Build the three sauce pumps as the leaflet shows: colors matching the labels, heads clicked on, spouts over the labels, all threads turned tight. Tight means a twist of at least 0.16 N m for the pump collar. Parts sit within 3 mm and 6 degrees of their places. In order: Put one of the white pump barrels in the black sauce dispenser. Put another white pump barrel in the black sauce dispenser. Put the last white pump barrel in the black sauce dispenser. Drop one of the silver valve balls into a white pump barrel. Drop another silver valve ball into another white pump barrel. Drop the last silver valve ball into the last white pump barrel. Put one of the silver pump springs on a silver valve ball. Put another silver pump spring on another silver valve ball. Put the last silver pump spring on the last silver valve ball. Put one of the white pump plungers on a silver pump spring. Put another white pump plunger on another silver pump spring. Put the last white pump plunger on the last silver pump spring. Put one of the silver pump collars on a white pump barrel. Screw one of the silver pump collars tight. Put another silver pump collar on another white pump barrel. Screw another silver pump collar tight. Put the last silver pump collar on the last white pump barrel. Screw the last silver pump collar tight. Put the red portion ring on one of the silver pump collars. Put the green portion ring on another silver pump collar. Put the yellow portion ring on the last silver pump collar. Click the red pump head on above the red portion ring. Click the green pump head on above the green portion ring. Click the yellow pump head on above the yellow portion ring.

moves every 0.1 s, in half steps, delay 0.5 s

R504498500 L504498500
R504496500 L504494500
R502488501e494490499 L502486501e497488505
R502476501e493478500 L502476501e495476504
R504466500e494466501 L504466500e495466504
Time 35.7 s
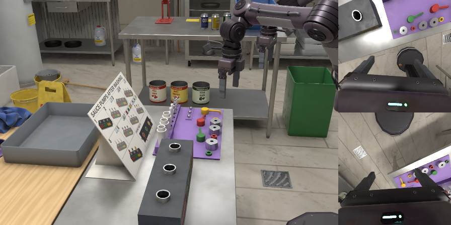C525 R601625635500600500450500413110e681535648 L550623555500600500550500587110e605550503

R504458500e496462500 L504456500e497460505
R504448500e498458496 L503448502e499454509
R502446501e498458496 L503446502e499454509
R502454501e497460498 L503452499e499456506
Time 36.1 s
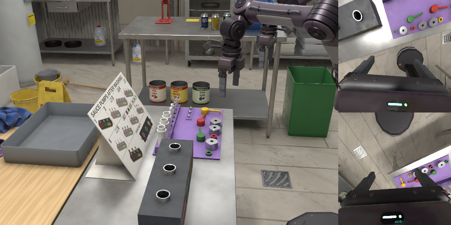C525 R601622635500600500450500413110e681532648 L550620555500600500550500587110e605547503

R503460502e496462500 L503458499e497460505
R504462500e496462500 L503462499e495462504
R503460499e496462500 L504460500e495460504
R503458499e496462500 L504458500e497458505
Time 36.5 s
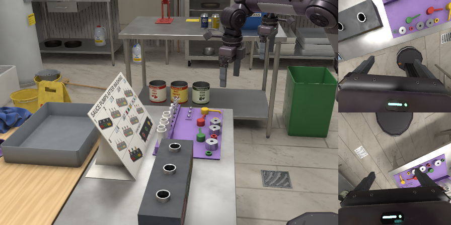C525 R601611635500600500450500413110e681523647 L550609555500600500550500587110e606538504

R504460500e493462500 L503458502e497460505
R503460502e494462501 L503458502e497460505
R503460502e494462499 L504458500e497460505
R503458502e496462500 L503458499e497460505
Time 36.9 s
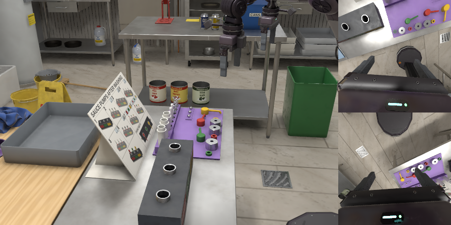C525 R600602635500600500450500413110e681514647 L550600555500600500550500587110e606529504

R504460500e496462500 L503460499e495460504
R503460499e494462499 L504460500e497460505
R504460500e494462499 L504460500e497460505
R504460500e496462500 L503458502e497460505
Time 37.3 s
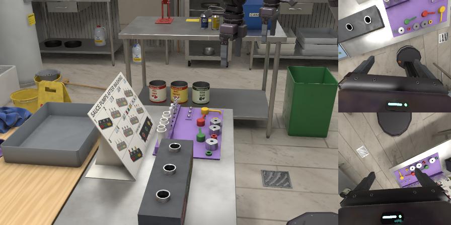C525 R601594635500600500450500413110e681505647 L550592555500600500550500587110e606520504

R503460502e493462500 L503460502e495462504
R503464502e492462502 L504464500e493462503
R503472499e489464503 L504472500e492466502
R503482499e490478501 L502482501e493478503
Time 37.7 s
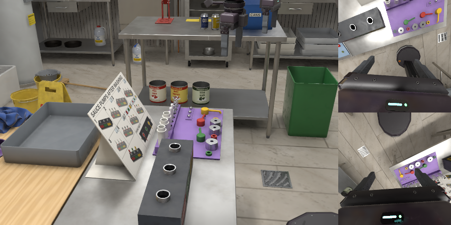C525 R601584635500600500450500413110e681496647 L550582555500600500550500587110e606511504

hold
L504496500
hold
hold
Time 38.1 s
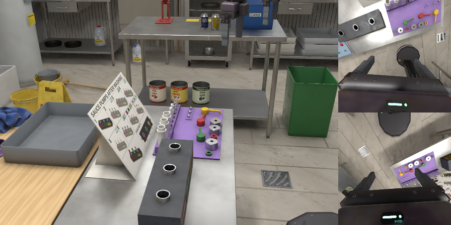C525 R601578635500600500450500413110e681488648 L550576555500600500550500587110e605503503

hold
B501501501
B504505507
B509511517
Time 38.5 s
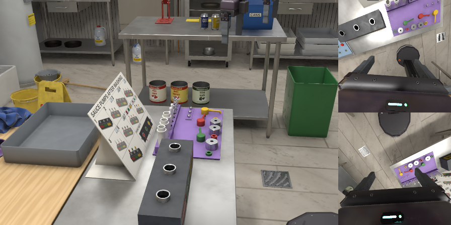C525 R600577635500600500450500413110e681487648 L550575555500600500550500587110e605502503

B514518529
B519525540
L494504491 B524532549
B528538557
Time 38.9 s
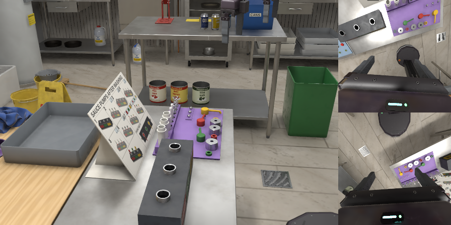C525 R600577634500600500451500413110e679487647 L550575554500600500549500587110e605502502

B531543564
B533546569
B535549573
B536551577
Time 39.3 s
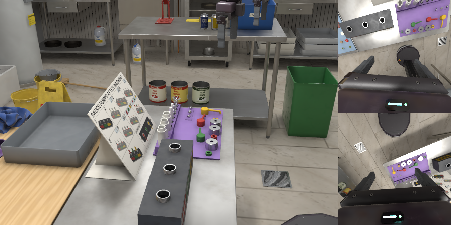C525 R581577619500600500461500408110e658487640 L541575533500600500539500592110e601502488

B536552578
B536551578
B536550575
B534547571
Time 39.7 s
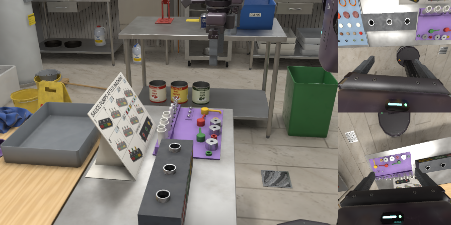C525 R548577577500600500484500401110e623487621 L529575485500600500516500599110e599502459

B531544566
B528540560
B525534552
B521528543
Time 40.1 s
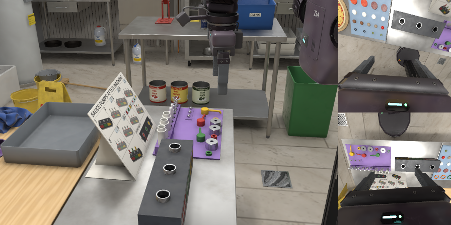C525 R528577536500600500505500400110e589487590 L529575441500600500495500600110e604502428

B517521534
B512514523
B506507512
hold
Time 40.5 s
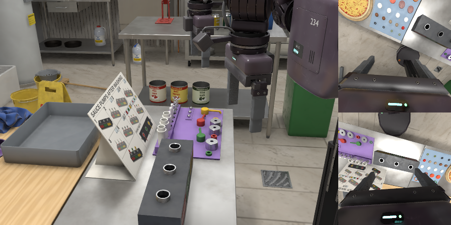C525 R519577496500600501523501403110e569487562 L537575403500600501477500597110e614502404

hold
hold
hold
hold
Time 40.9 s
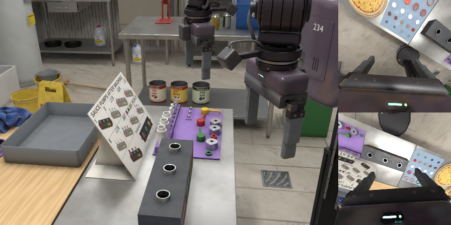C525 R517577479500600501531501405110e561487549 L542576388500600501469500595110e618502395

R496512510500508500460
R493524531500518500460 L501498503
R487542555500532500460
R481558573500542500500e448526546
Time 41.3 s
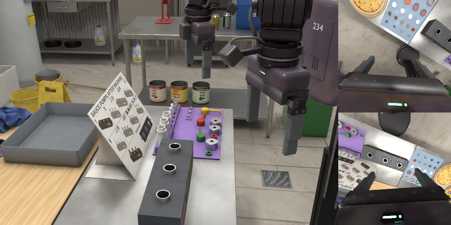C525 R517577481500600500530500405110e561487549 L543575390500600500469500595110e618502396

R478566581500546500460e428542559
R476568580500548500461e428552563
R476568577500550500500e435556563
R477568575502550501500e440566566
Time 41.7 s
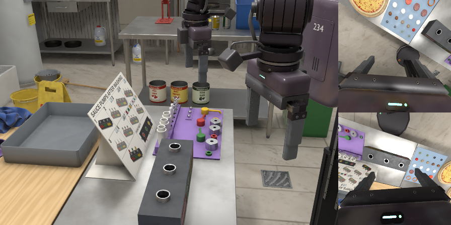C525 R514584488500600501513501401093e558488552 L542575389500600500469500595110e618502395

R479566576502548501500e445576569
R480566577500548500500e453584572
R478566578499548502500e466580566
R476568580501548503500e476578561
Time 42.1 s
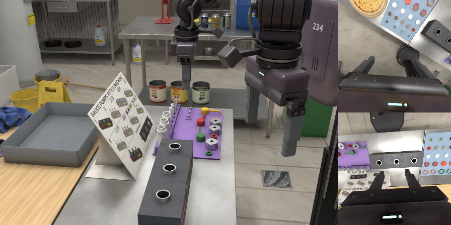C525 R508599505501600500476500403047e544498567 L542575390500600500469500595110e618502395

R478568578502550501500e487570555
R477568575500550500500e494568551
R477568575500548500500e502560546
R479566576500548500500e508560545
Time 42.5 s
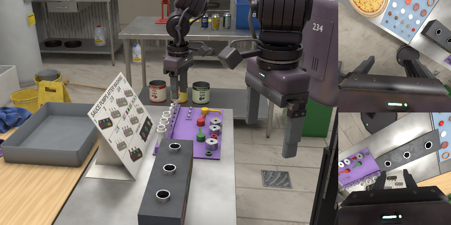C525 R504613519500600500446500416047e534516583 L542575390500600500469500595110e618502395

R479566576501548503500e510562541
R477568575501548503500e511556535
R477568575500550500500e511554528
R477566575500550500500e514552527
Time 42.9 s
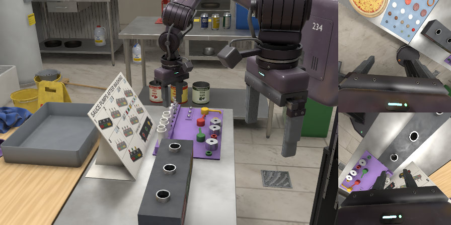C525 R498628536501600500419501442047e533531596 L542575390500600500469500595110e618502395

R478564573500548500500e512548522
R478562569501544503500e509542515
R485548554501534503500e506530509
R491530534500522500500
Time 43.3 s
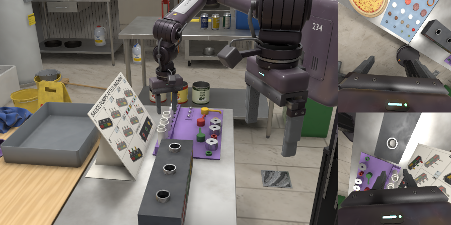C525 R493644553500600500403501476047e536544605 L542575390500600500469500595110e618502395

R496512514500510500500
hold
R503496499
hold
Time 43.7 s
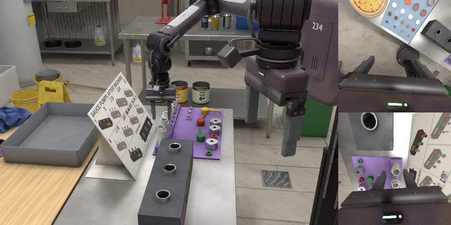C525 R488657568500600500400500509047e539553609 L542575390500600500469500595110e618502395

hold
hold
R503498499
R506496499
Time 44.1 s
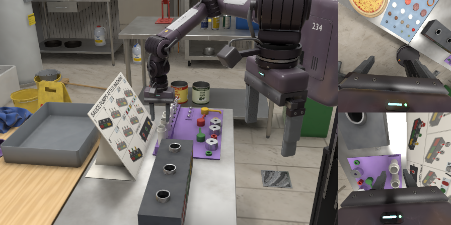C525 R487659570500600500401500513047e539554609 L542575390500600500469500595110e618502395

hold
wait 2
R503508502500502500500
R503520502
R505532503
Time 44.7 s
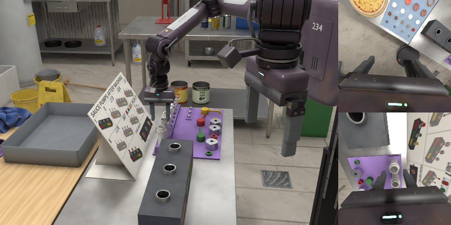C525 R488658570500600500401500513047e540554610 L542575390500600500469500595110e618502395

R505538503
R502532504
R502524501
R503512499
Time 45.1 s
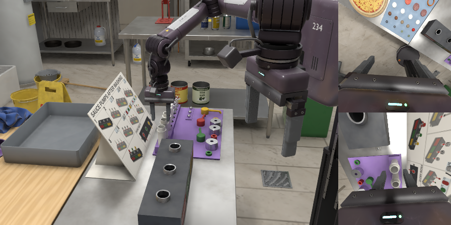C525 R488660570500600500401500514047e539554609 L542575390500600500469500595110e618502395

hold
hold
R503498499499500502478
R502498501
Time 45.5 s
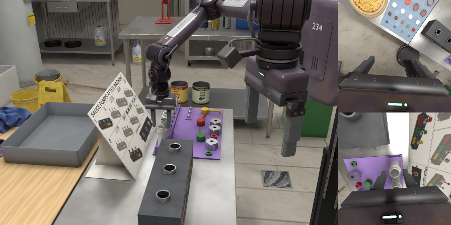C525 R488667571501600500401500514047e537557608 L542575390500600500469500595110e618502395

hold
hold
hold
hold
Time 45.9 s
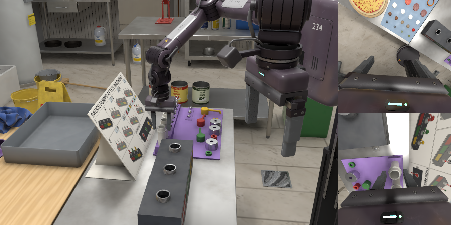C525 R488668571500600500401500514047e538557608 L542575390500600500469500595110e618502395

hold
R503498499502500501493
hold
R503498499500500500504
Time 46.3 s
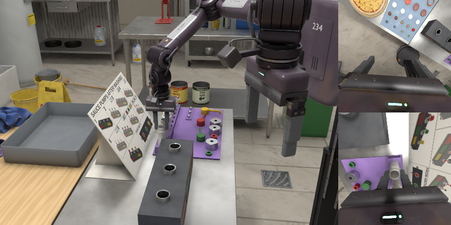C525 R488669571500600500401500514030e538557608 L542575390500600500469500595110e618502395

hold
hold
hold
hold
hold
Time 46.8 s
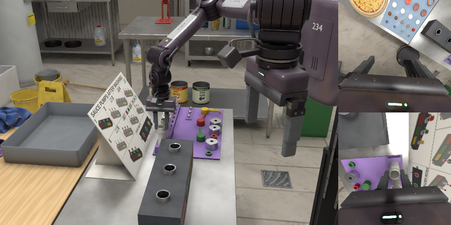C525 R488668571500600500401500514030e538557608 L542575390500600500469500595110e618502395

hold
R503478499
R503454499
R503424499
R505402496
R516400477
R530410455
R535432428e483476482
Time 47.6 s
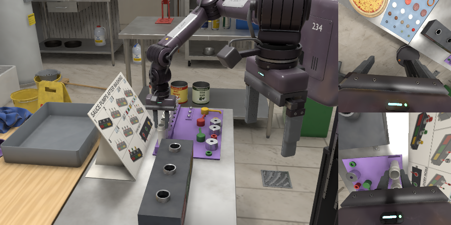C525 R488662571500600500401500514030e539555609 L542575390500600500469500595110e618502395

R536452407e466472467
R532470395
R524482390e445472437
R517492388e440472423
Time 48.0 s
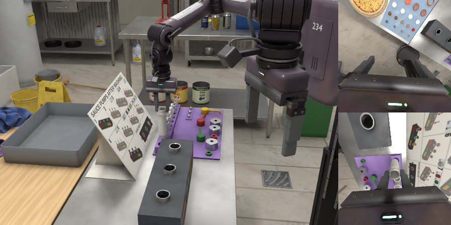C525 R491643566499600500401499514030e544551613 L542575390500600500469500595110e618502395

R514494391e443480417
R509498390e447486411
R505498390
R500498390
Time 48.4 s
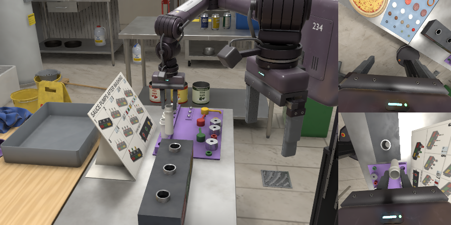C525 R498636541500600501401500514030e535545603 L542575390500600500469500595110e618502395

R499498388e467484390
R495498391e476482386
R490496390e484494389
R492500391
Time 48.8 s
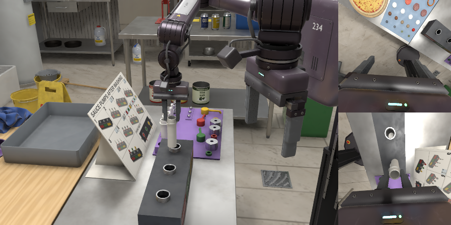C525 R499636516500600501401500514030e523542584 L542575390500600500469500595110e618502395

R489498392
R488498394
R490498399
R491498424
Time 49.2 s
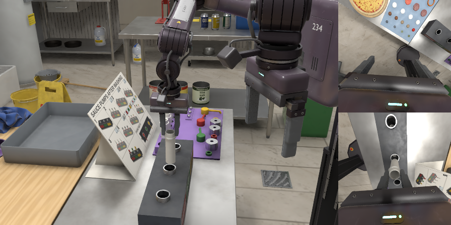C525 R497636491500600501401500514030e518539561 L542575389500600500469500595110e618502396

R493498451
R497498479
hold
hold
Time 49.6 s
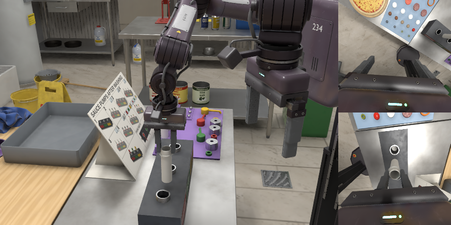C525 R495636468500600501401500514030e519542537 L542575389500600500469500595110e618502396

L502498504
hold
hold
hold
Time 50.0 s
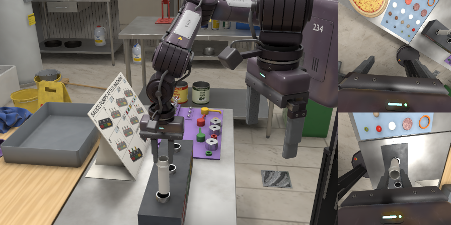C525 R494636463500600500401500514030e521543529 L542575389500600500469500595110e618502396

R501500506
hold
hold
hold
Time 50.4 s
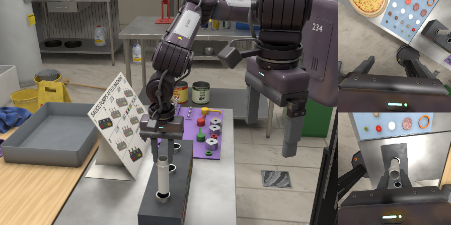C525 R494636463500600500401500514030e521543529 L542575389500600500469500595110e618502395

R502498504
R502500504
R499504506
R496512507
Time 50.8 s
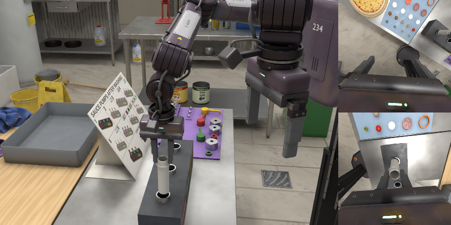C525 R493636464500600500401500514030e521543530 L542575389500600500469500595110e618502396

R499518506
R502526504
R501538503
R501554503
R502566504
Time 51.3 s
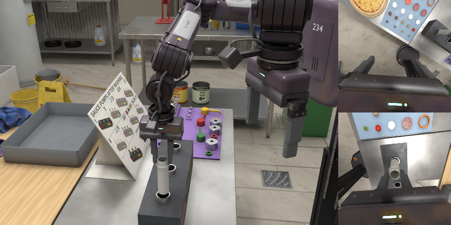C525 R493638464500600500401500514030e521544530 L542575389500600500469500595110e618502396

R502570504
R502566504
R502552504
R503534502
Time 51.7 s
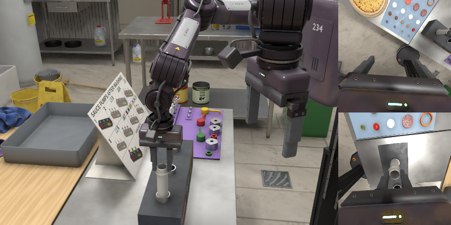C525 R493648464500600500401500514030e521549528 L542575389500600500469500595110e618502396

R503516502500500500514
R502504504
hold
hold
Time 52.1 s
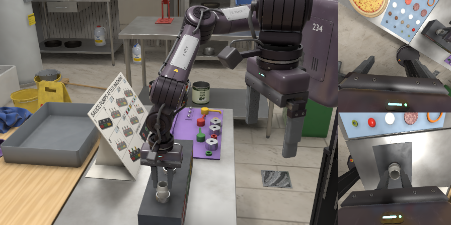C525 R493661464500600500401500514030e521558525 L542575389500600500469500595110e618502396

hold
hold
hold
hold
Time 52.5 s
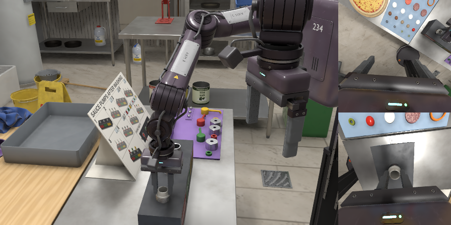C525 R493663464500600501401500514044e522559525 L543575389500600500469500595110e618502395

hold
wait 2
R501498506
hold
hold
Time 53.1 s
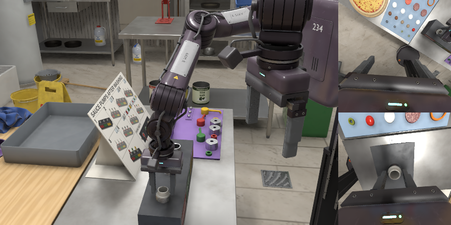C525 R493663464500600501401500514044e522559525 L542575389500600500469500595110e618502396

hold
R502480501499500502503
R502458504
R502430508
R502414520
R502426553
R502454588
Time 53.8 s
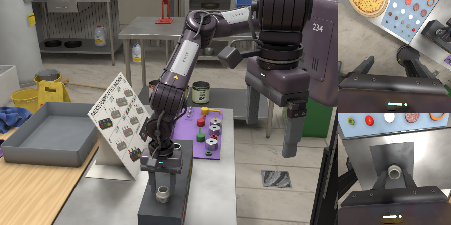C525 R493663465500600501401500514044e521558525 L542575389500600500469500595110e618502396

R500484606
R500502610e492484589
R501512609501502498500e497492588
R500514606e502498584
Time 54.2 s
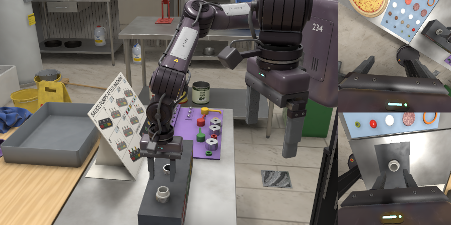C525 R493647467499600500401499514047e519548534 L542575389500600500469500595110e618502396

R500518606
R499518608
R501516609
R501516609
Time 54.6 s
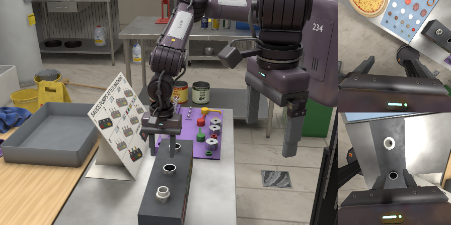C525 R492644490499600500401499514047e516544556 L542575390500600500469500595110e618502395

R501518609
R500518606
R500516606e538520575
R500516606500500500500e544532577
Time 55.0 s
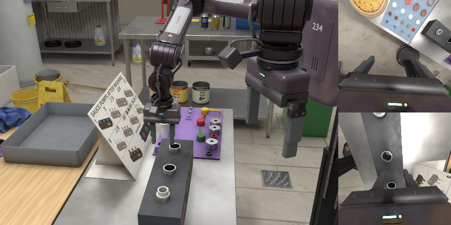C525 R492649513500600500401500515047e520544576 L542575389500600500469500595110e618502395

R500516606e544530565
R499516608
R500516606
R498516605e544522546
